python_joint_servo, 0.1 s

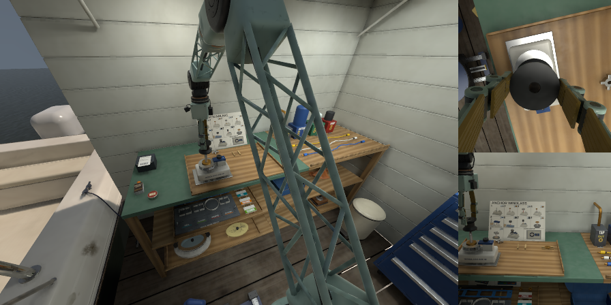R joints -4 34 86 0 59 114, 860 59 274, 0 0 -100, 94 -34 0, 78. Torso joints 153. Base. Camera 64 181 722, 79 -27 -55, -33 -94 0
arm.servo_j([-0.071, 0.598, 1.506, 0.000, 1.035, 1.990])
arm.gripper.move(0.078)
torso.move(0.153)
base.move(0.000, 0.000, 0.000)

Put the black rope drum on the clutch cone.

arm.servo_j([-0.071, 0.606, 1.521, 0.001, 1.012, 1.990])
arm.gripper.move(0.066)
